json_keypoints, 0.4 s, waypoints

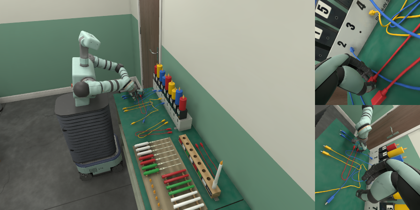R 377 -337 238, 18 -8 -98, 42 91 0, 21, tips 13 22 105, 20 56 105, 5 56 105. L 494 -1 13, 10 21 -97, -100 2 -10, 7, tips 12 -30 104, 19 -49 105, 5 -50 105. Base. Camera 144 -1525 1076, 26 76 -60, 95 -32 0
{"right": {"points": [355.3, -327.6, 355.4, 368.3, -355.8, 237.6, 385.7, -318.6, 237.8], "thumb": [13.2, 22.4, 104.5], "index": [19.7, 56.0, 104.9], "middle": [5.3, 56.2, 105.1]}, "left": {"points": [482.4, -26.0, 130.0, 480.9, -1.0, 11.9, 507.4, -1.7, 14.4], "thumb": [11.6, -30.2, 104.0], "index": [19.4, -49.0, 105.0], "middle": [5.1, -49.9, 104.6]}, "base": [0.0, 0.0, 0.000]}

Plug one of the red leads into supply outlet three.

{"right": {"points": [354.9, -327.7, 354.9, 368.0, -356.0, 237.2, 385.4, -318.8, 237.4], "thumb": [13.8, 22.2, 104.7], "index": [19.4, 56.1, 105.4], "middle": [5.9, 56.2, 105.0]}, "left": {"points": [485.8, -28.7, 164.6, 489.0, -2.6, 47.1, 508.8, -3.3, 49.2], "thumb": [13.9, -44.6, 98.8], "index": [18.0, -41.3, 102.0], "middle": [5.1, -42.9, 101.6]}, "base": [0.0, 0.2, 0.000]}
